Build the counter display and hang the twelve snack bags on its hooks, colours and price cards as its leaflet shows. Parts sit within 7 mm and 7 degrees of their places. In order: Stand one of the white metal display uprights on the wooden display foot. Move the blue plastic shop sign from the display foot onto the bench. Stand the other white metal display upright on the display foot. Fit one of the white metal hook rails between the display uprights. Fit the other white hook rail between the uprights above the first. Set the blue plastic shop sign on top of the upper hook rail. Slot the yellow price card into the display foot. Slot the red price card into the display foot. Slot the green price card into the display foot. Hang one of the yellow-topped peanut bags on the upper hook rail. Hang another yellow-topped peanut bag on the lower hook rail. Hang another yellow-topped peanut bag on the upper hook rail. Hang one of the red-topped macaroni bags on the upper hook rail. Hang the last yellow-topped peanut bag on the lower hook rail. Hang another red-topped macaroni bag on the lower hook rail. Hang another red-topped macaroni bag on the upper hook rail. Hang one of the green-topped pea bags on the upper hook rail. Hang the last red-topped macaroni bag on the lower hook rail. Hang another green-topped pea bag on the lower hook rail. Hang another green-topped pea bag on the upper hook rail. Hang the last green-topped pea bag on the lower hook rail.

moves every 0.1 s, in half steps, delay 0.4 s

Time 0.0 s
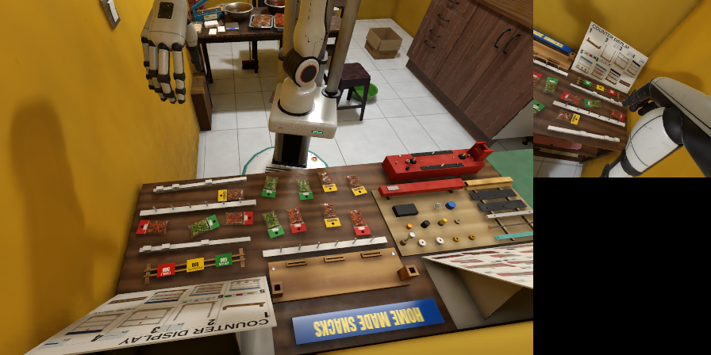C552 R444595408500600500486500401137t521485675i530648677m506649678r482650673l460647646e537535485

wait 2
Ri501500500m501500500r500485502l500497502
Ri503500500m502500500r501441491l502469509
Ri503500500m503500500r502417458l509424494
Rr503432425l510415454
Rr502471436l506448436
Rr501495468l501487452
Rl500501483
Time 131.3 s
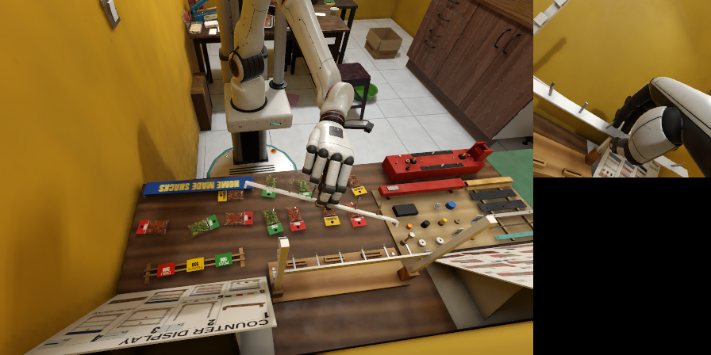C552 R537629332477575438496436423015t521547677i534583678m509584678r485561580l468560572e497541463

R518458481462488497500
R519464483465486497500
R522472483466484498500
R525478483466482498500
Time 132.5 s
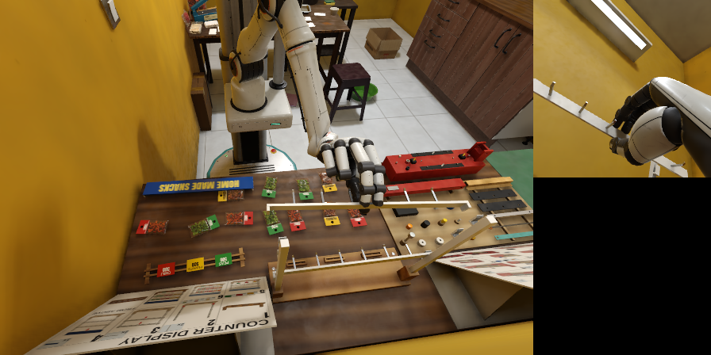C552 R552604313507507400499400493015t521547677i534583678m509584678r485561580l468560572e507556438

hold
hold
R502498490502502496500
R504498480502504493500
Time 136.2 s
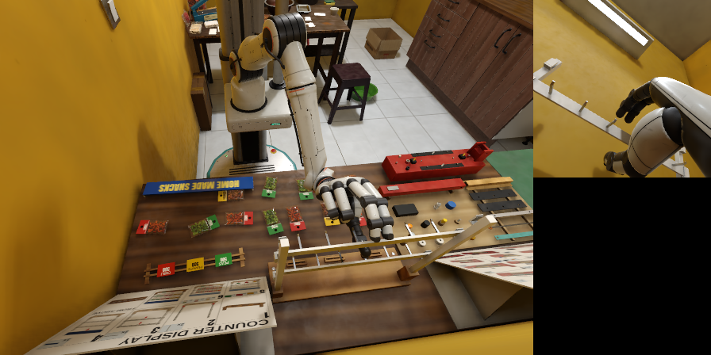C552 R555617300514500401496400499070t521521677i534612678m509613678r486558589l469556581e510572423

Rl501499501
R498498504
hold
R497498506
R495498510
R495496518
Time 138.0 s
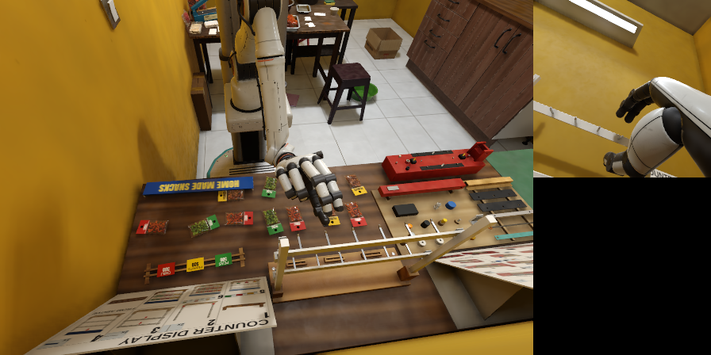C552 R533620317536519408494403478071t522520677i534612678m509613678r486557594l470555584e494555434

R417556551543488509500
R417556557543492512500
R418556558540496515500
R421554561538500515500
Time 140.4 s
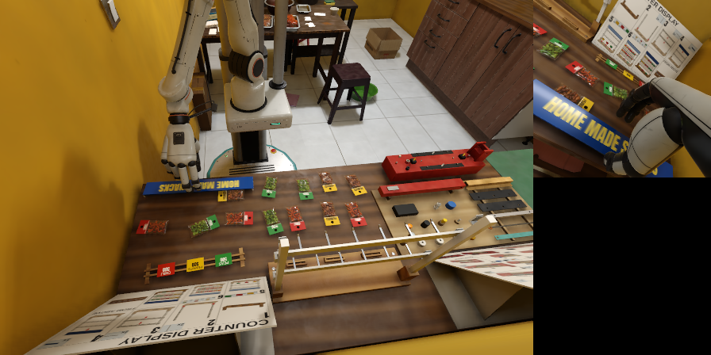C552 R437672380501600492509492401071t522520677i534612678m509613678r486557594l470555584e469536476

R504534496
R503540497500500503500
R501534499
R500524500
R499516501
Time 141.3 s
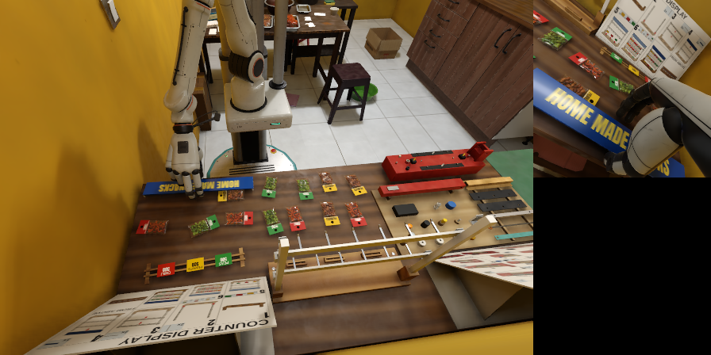C552 R438681379499600493510493401071t522520677i534612678m509613678r486557594l470555584e465538469

hold
hold
R501500501
R503500500
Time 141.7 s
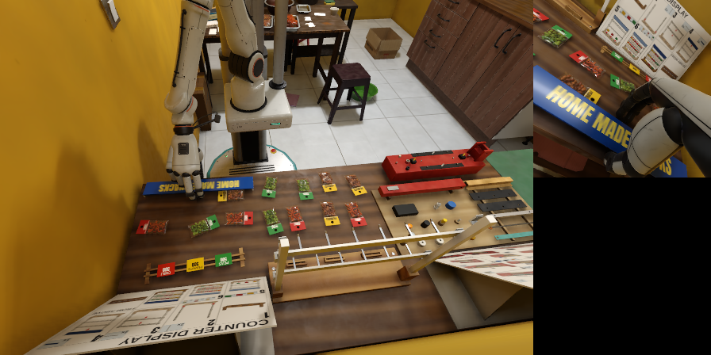C552 R438682379499600492510492401071t522520677i534612678m509613678r486557594l470555584e464539468

R503500500
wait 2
Rt500505500i500495500m500495500
hold
Rt499500500i500495500m500495500
Ri500495500m500495500
Rt500499500i500495500m500495500
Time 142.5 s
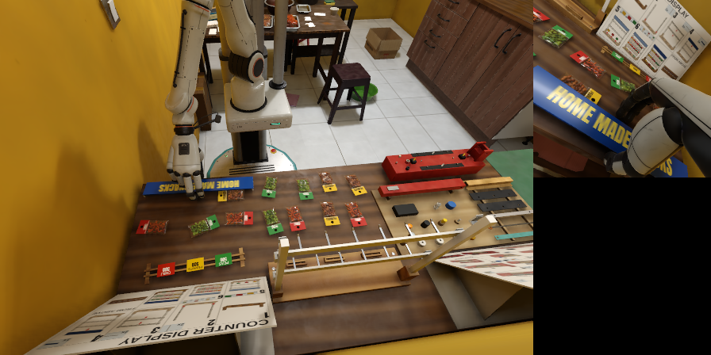C552 R438682379499600492510492401071t522520677i534612678m509613678r486557594l470555584e464539468

Ri500495500m500495500
Ri500495500m500495500
Ri500495500m500495500
Ri500495500m500495500
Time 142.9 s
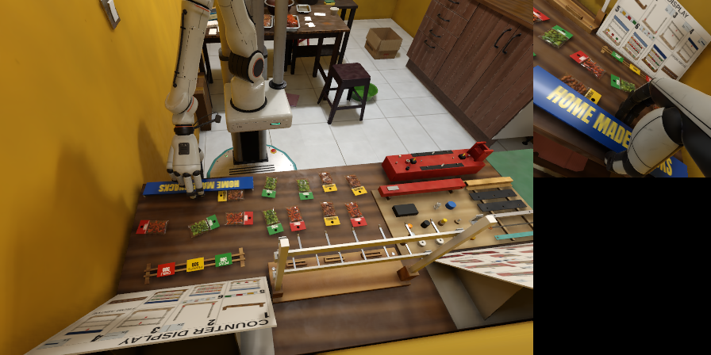C552 R438682379499600492510493401063t521522677i534606678m509606678r486557594l470555584e464539468

Rt500504500i500499500m499500500
Rt500510499i500499499m500499499r500500498l500501498
Rt501515499i499497499m500497499r500500496l501500496
R501496501t501515498i499494498m500495498r500500496l501501496
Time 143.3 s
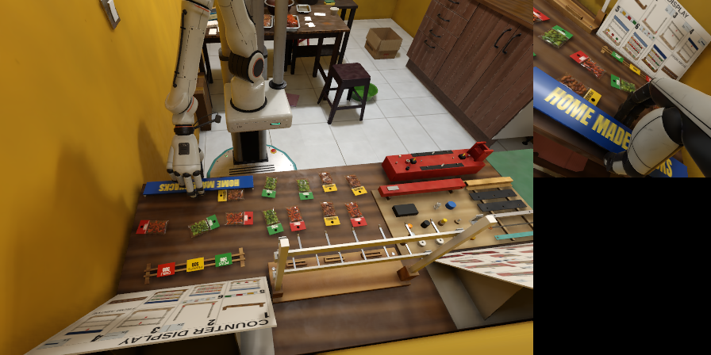C552 R438682379499600492510492401058t521520677i534599678m509600678r486557594l470555584e464539468

R500488500t501515498i499492499m500493498r500500496l501501496
R500478500r500500496l501501496
R500470500r500501496
R513464494497498497500r500501496l500501497
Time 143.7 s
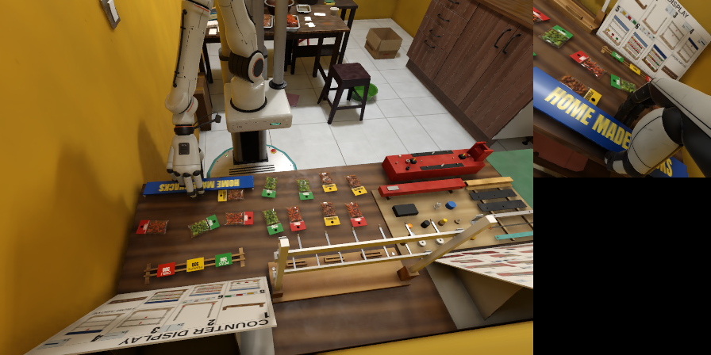C552 R438682379499600493510493401056t521523677i534600678m509600678r486557591l470556582e464539468

R532458479493496493500r500501496l500501497
R551454464488492490500
R566456454482490486500r499501497l500501497
R573458447478490485500
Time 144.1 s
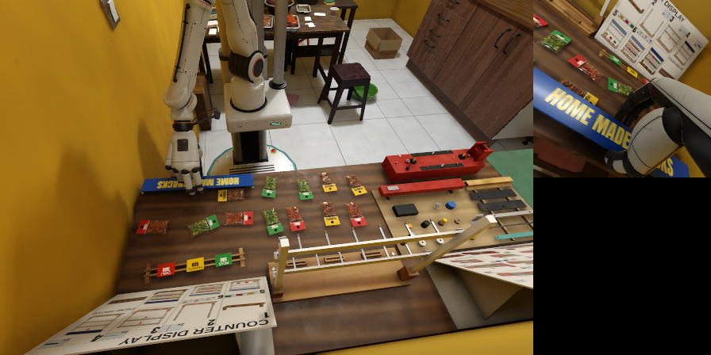C552 R438678379499600492510492401055t521523677i534599678m509600678r486557586l470557577e467538471

R576458444478488485500r499502498
R575456445475488485500
R573454447475490485500
R570452450474492486500r500502498l500501499
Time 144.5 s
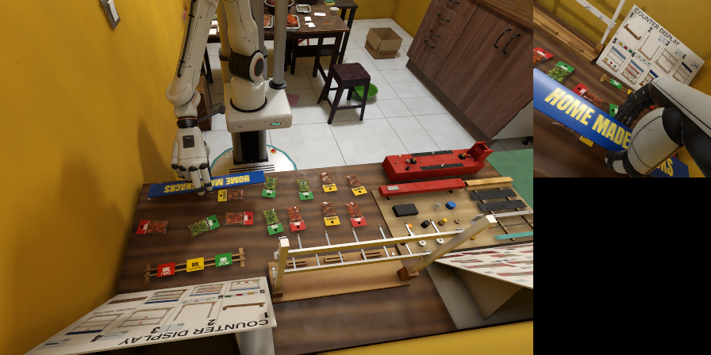C552 R451668370509598482515481403055t521523677i534599678m509600678r486558582l470558573e470537474

R569448448472492485500
R568446449471492486500
R568444449471494489500
R568442449471496489500
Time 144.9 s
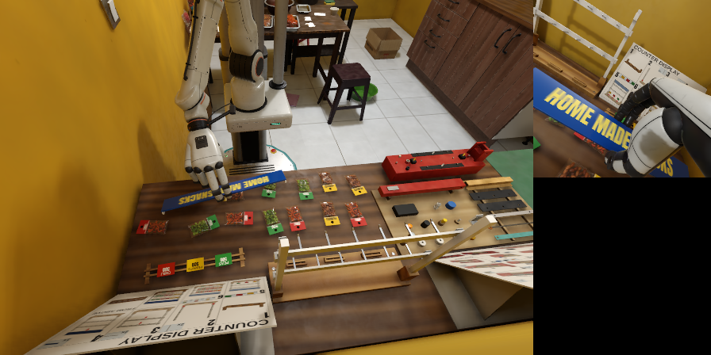C552 R469658357520592468520464409055t521523677i534599678m509600678r486560580l469559573e471537473

R563440451468498489500
R562438452468500489500
R562436452466500490500
R560436453466502493500
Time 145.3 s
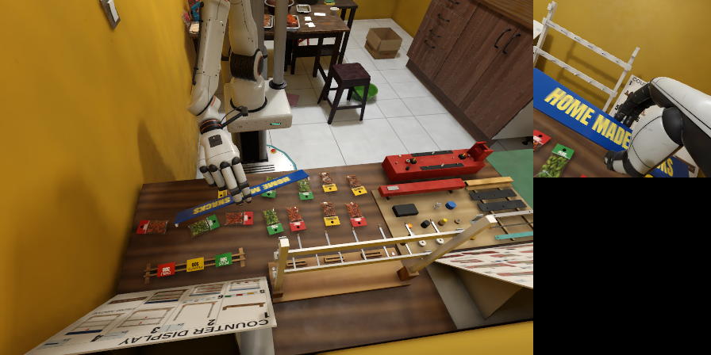C552 R483647347529583453520447418055t521523677i534599678m509600678r486561579l469560572e473537470

R562434455466506493500
R563432456466508493500
R563434459465510494500
R563436462463512495500
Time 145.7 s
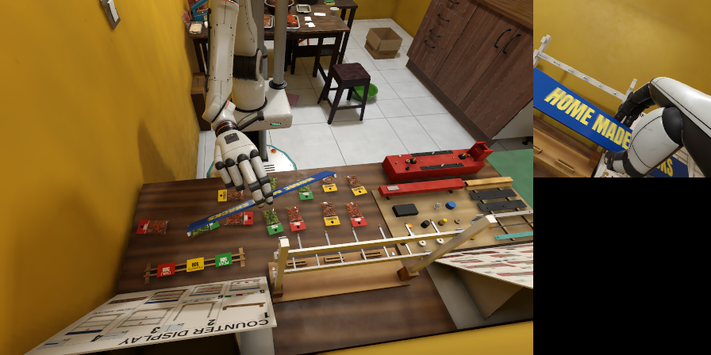C552 R500631334536566434516426434055t521523677i534599678m509600678r486561579l469560572e475538466

R565438465465514497500
R572438469465514497500
R578440473466516498500
R583444476469518499500
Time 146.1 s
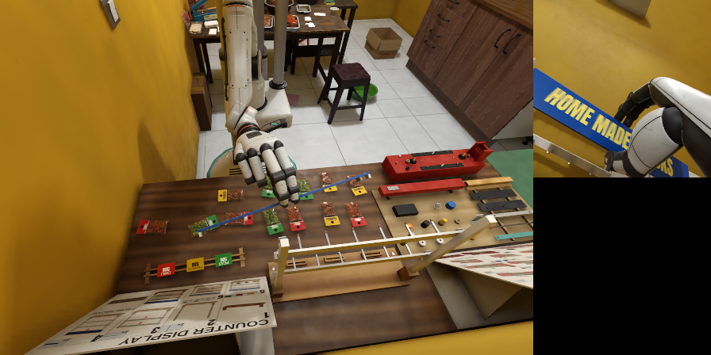C552 R514615323534546418509412454055t521523677i534599678m509599678r486561579l469560572e479539461

R587448480469516499500
R593454480470514500500
R593464475473512500500
R579478468477508499500
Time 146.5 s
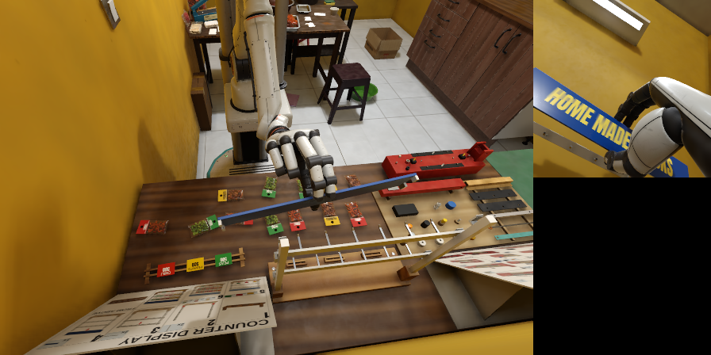C552 R530601316524524406503403476055t521523677i534599678m509599678r486561579l469560572e487543453

R550496463486504499500
R521504470493500498500
hold
hold
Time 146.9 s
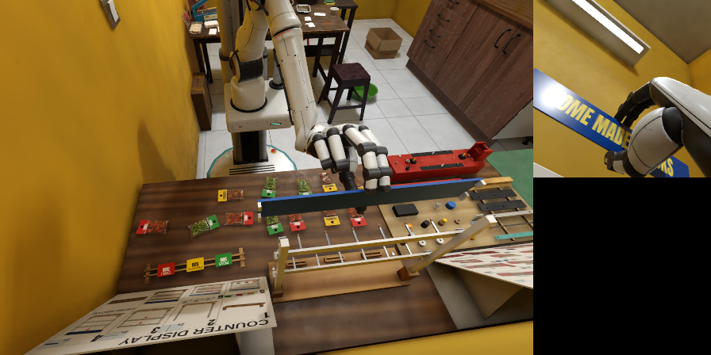C552 R547591312515507401501400493055t521523677i534599678m509599678r486561579l469560572e499550444

hold
hold
R497498500
R499496499
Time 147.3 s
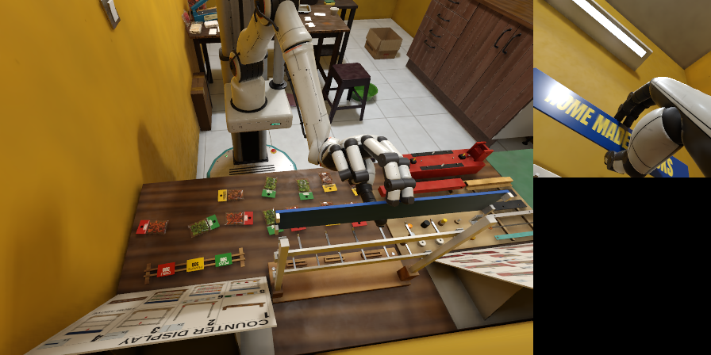C552 R555591306513500401500400500055t521523677i534599678m509599678r486561579l469560572e505556437

R501492489
R502490482499502499500
R502492482499504499500
R502496487500504500500
R496496493
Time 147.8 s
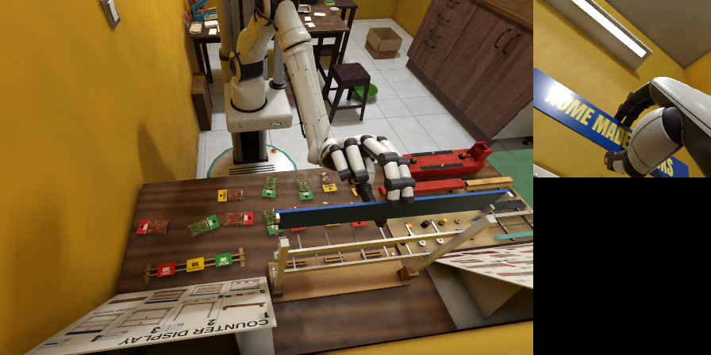C552 R555591306514500401500400500055t521523677i534599678m509599678r486561579l469560572e504556437

R493498498
R493498495500496500500
R495498491500494500500
R496506493
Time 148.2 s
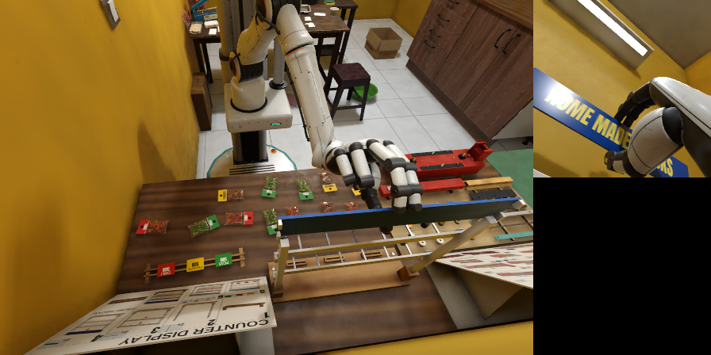C552 R556590302512500401499400500055t521523677i534599678m509599678r486561579l469560572e506558435

R500514500
R500516503
R500514503
R497514503
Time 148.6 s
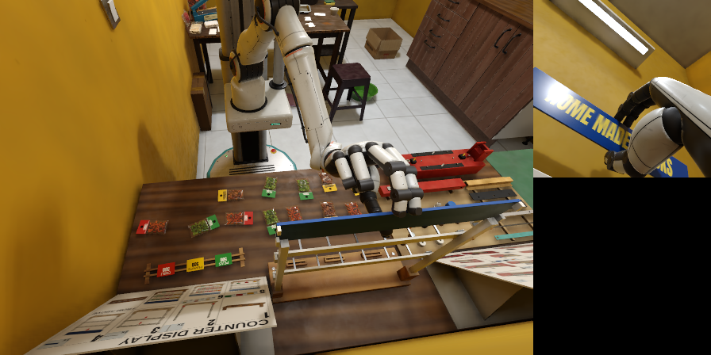C552 R555590300513500401499400500055t521523677i534599678m509599678r486561579l469560572e505559434

R498516504
R497512503
hold
hold
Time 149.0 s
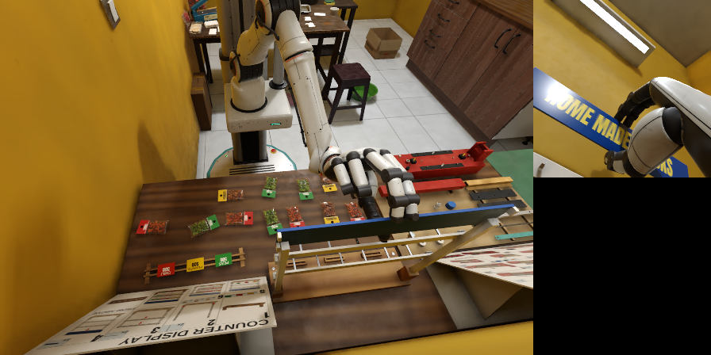C552 R555594299514500401499400500055t521523677i534599678m509599678r486561579l469560572e506560432

Rt501507499i500496499m500497499
Rt500499500i500499500m500499500
R497498503i500501500m500501500
Rt500498500i500501500m500501500
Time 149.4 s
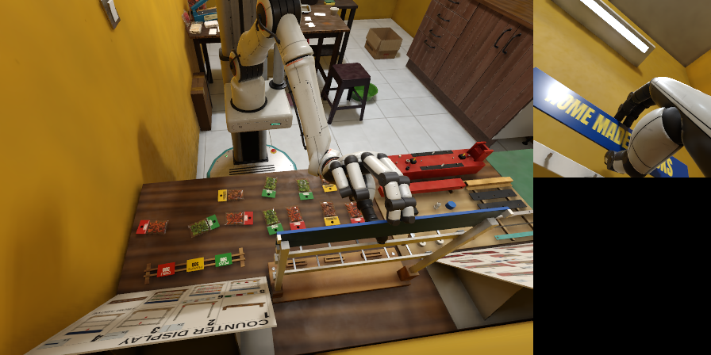C552 R555596300514500401499400500056t521523677i534600678m509600678r486561579l469560572e506562431

Rt500498500i500502500m500502500
Rt500497500i500503500m500503500
Rt500495500i500511500m500510500r500498505l501498505
Rt500498500l500498504
Rt500501500r500497510l501497508
Rt500503500r500499506l500499505
Rt500503500r500500505l500500504
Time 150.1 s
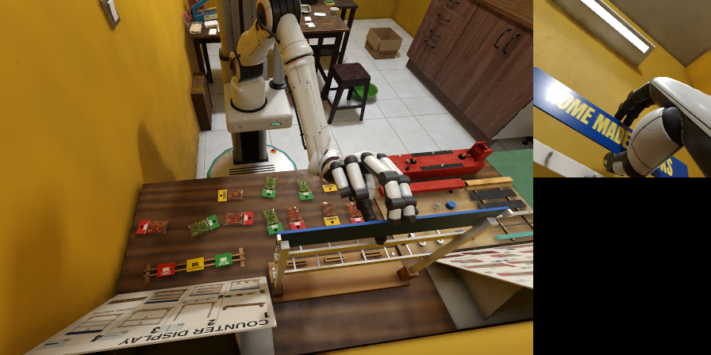C552 R555597300514500401499400500063t521519677i534604679m509604678r486561579l469560572e506562431

R498498504r500500503l501500502
Ri500499500r500499504l501500502
Rl501500502
R497496506l500500502
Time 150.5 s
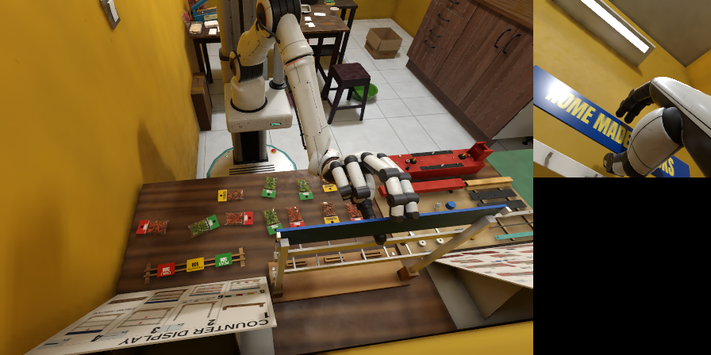C552 R555596300514500401499400500072t521519677i534613679m509612678r486558589l469557580e506562431

R495498510r500500501l500499502
R495498521
R494498535l501499501
R492496545
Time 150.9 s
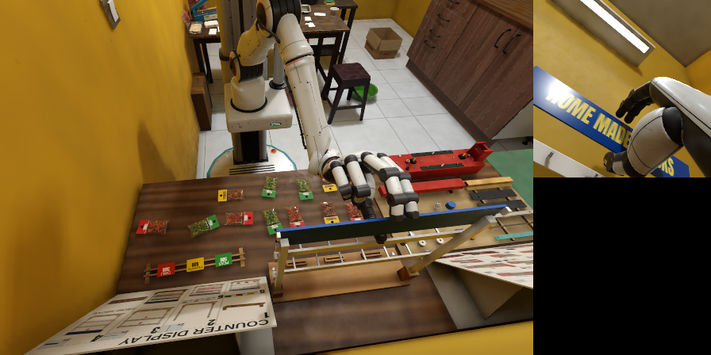C552 R555597300514500401499400500070t521521677i534612679m509612678r486557593l470557583e506561432

R492498548
R493498536
R494498517
hold
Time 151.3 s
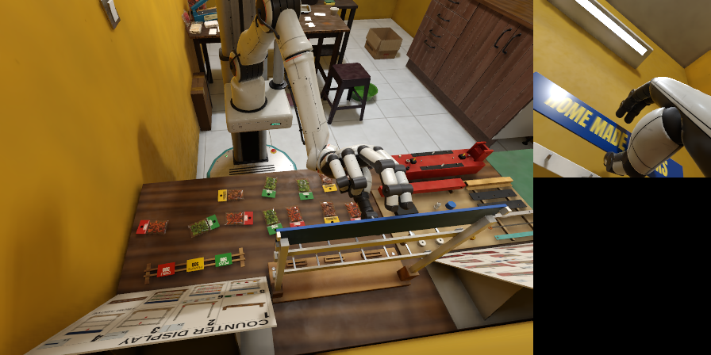C552 R555596306514500401499400500070t521521677i534612679m509612678r486557594l470555584e506559434

hold
hold
hold
hold
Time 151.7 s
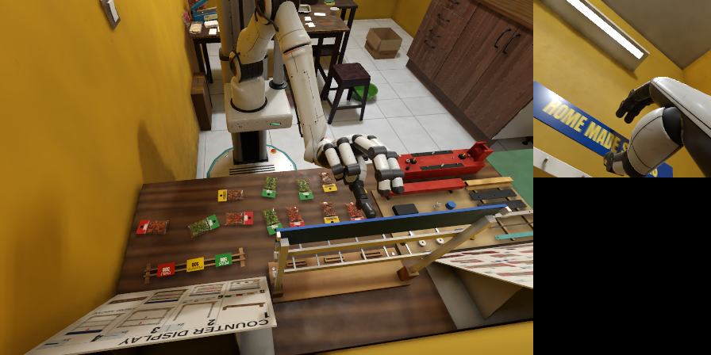C552 R554596312514500401499400500070t521521677i534612679m509612678r486557594l470555585e505556438

R496496504
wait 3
R499470501
R499440501
R500426503
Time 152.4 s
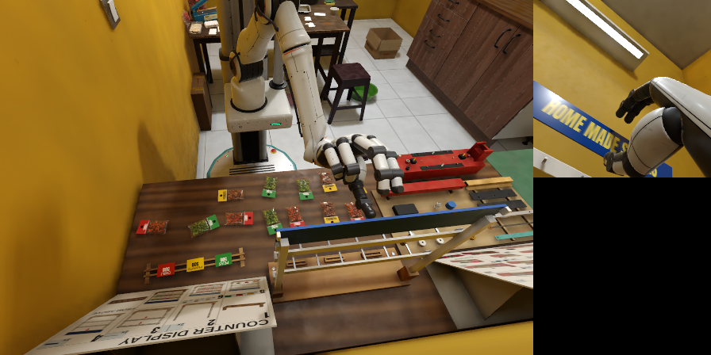C552 R553596312514500401499400500070t521521677i534612679m509612678r486557594l470555585e505556438

R497436503
R497458503
R497484503
hold
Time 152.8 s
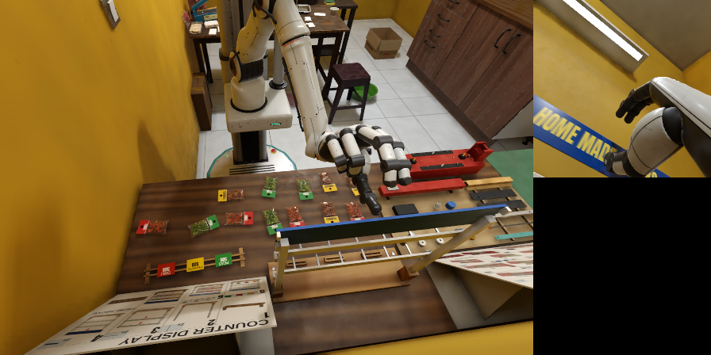C552 R553588311514500401499400500070t521521677i534612679m509612678r486557594l470555585e503553441

hold
R497496503
R497488503e499492499
R497474503e500478497
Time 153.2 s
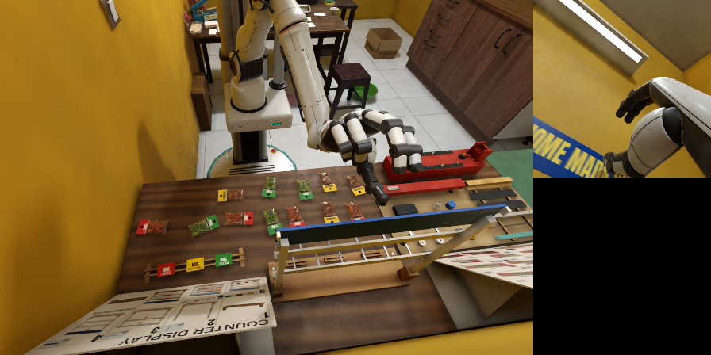C552 R553582311514500401500400500070t521521677i534612679m509612678r486557594l470555585e501550445

R497460503e499464499
R497450503e499456501
R497444503e497454503
R497450503e499456501
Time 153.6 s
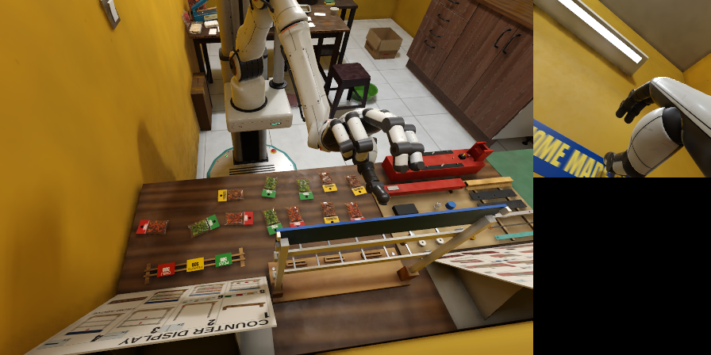C552 R553580312514500401499400500070t521521677i534612679m509612678r486557594l470555585e501549445

R499456501e499460499
R499458501e500462497
R497456503e499460499
R496460504e500460497
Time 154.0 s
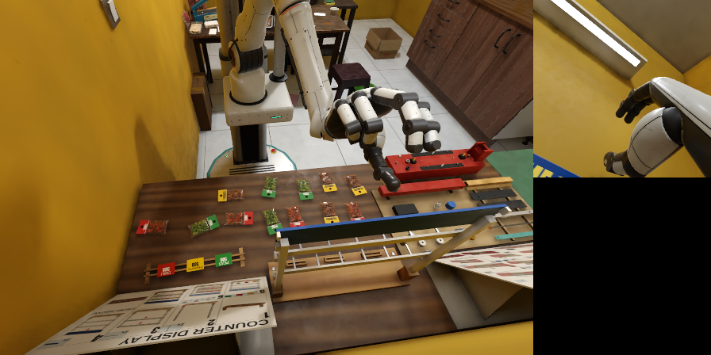C552 R553569312514500401499400500070t521521677i534612679m509612678r486557594l470555585e501540446

R497464503e503462494
R499476501e503472492
hold
hold
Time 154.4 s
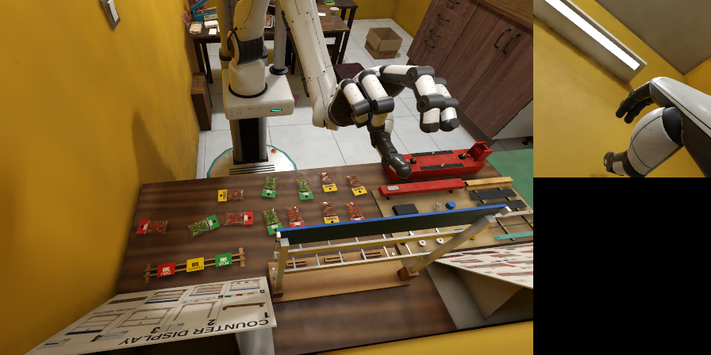C552 R553560312514500401499400500070t521521677i534612679m509612678r486557594l470555585e501531446

hold
hold
hold
B501502500
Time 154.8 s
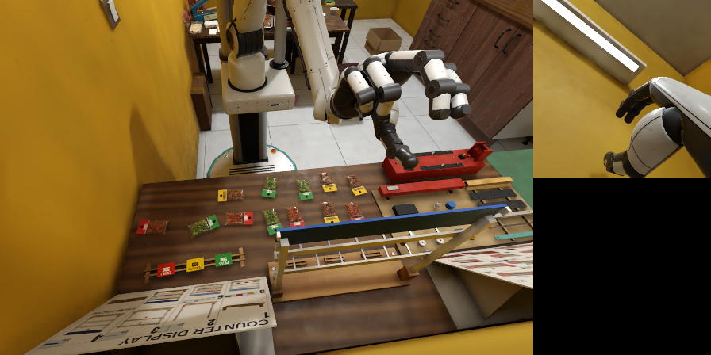C552 R554557311514500401499400500070t521521677i534612679m509612678r486557594l470555585e501525445

B505511500
B512524499
R504500502 B518536499
R504500499500500500500 B522545499
B524550499
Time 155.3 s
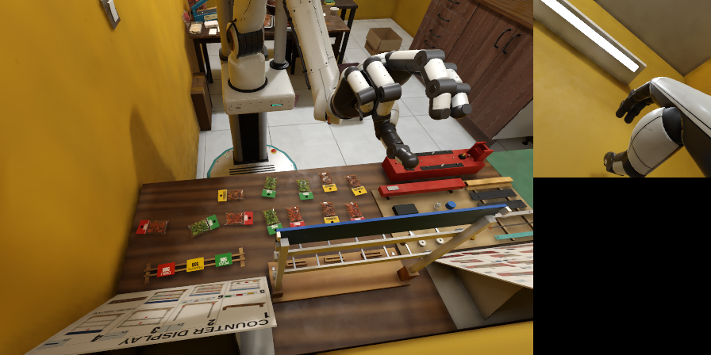C552 R554556311514500401499400500070t521521677i534612679m509612678r486557594l470555585e502525445

B525551499
B523546499
B518538499
R491496505 B513527500
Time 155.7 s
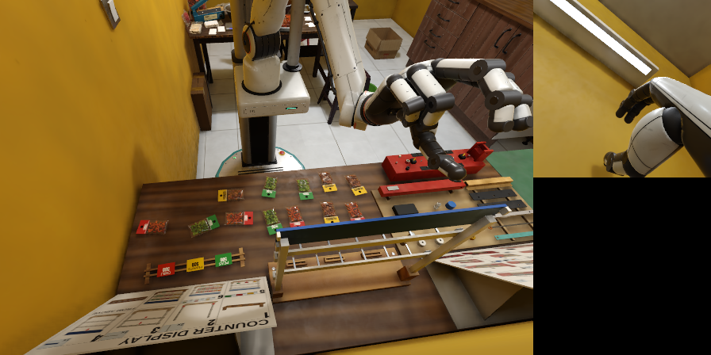C552 R571556305514500401499400500070t521521677i534612679m509612678r486557594l470555585e516525440

B506513500
hold
hold
hold
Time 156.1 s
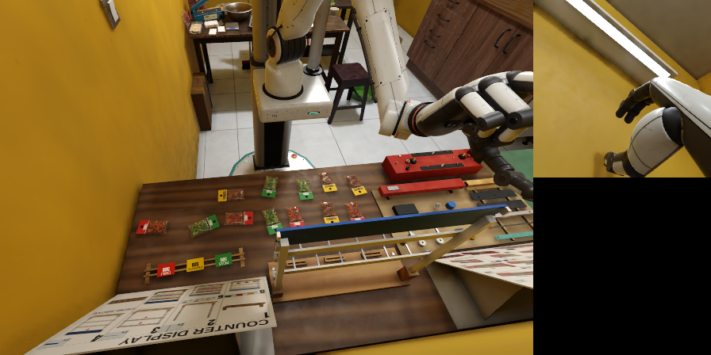C552 R591557298513500401499400500070t521521677i534612679m509612678r486557594l470555585e538525433

hold
hold
hold
hold
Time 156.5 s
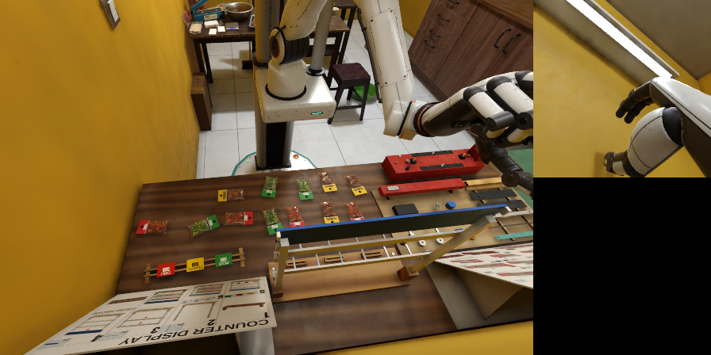C552 R592556298513500401499400500070t521521677i534612679m509612678r486557594l470555585e541525432

Rt500498500i499503500m499498499
Rt500489502i496514502m498478489
Rt500476502i494526501m498462468
Rt500474500i491525499m500457447
Rt500477497i491520496m501474444
hold
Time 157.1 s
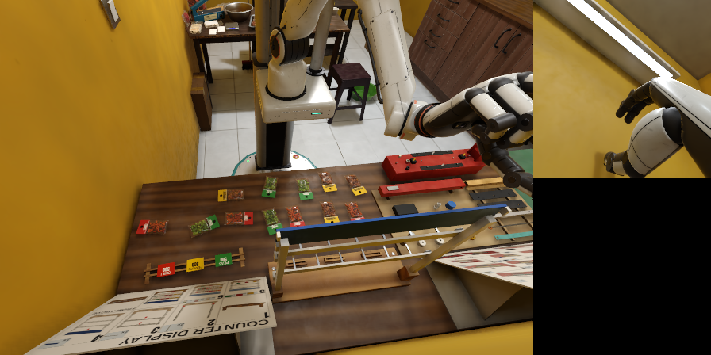C552 R593556298513500401499400500070t521520677i534612679m509612678r486557594l470555585e541525432

Rt500493498
Rm500500496
hold
Rt500501500i500498500
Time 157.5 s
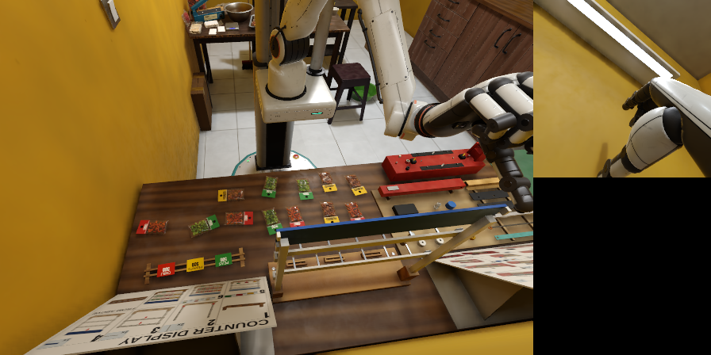C552 R593556298513500401499400500091t521491677i524643678m508563622r486557594l470555585e541525432

R476494495502506496500t500506501i500493501
R448488485505514493500t500511502i500489501
R416486476508520490500t500515501i500493499
R392488471509526486500t500513500i500495498
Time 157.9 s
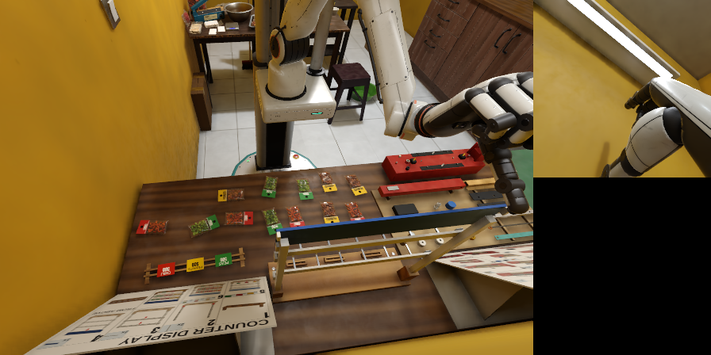C552 R593556298513500401499400500098t521484675i521646677m508562606r486557594l470555585e541525432

R380492472511530485500t500510500i500494499
R375494476511532485500t500510500i500489500
R376498483511532485500t500511500i500488500
R377504487513532485500t500510500i500488500
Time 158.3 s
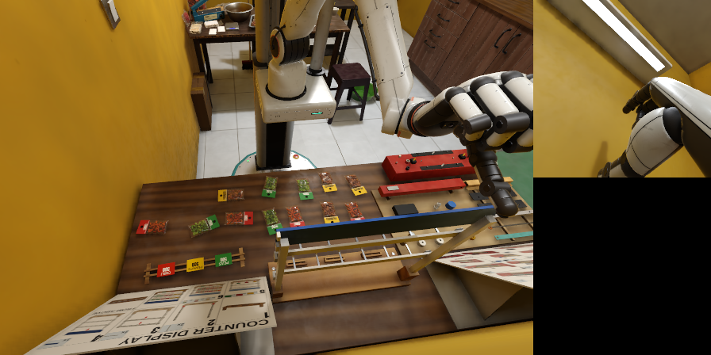C552 R579555293502504400493400496077t521499677i522632679m508562606r486557594l470555585e539524433

R376508491513534485500t500509500i500488494
R374510495513534485500t500509496i500489488
R375516500515534484500t500509490i500495492
R375520505515534484500t501504496i500499498m500500499
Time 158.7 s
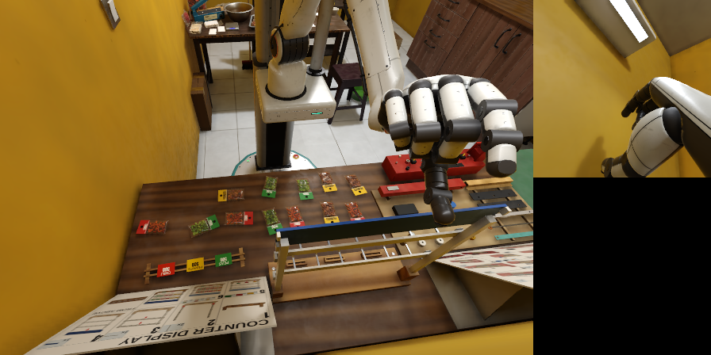C552 R552555288481513403480402491057t521512677i522619678m508562606r486557594l470555585e535522434

R379526510516532482500t500494504i500500499
R380530514519532483500t500496505i500499498
R383534520519532483500t500503495
R384540524519532480500t500507490i500500499
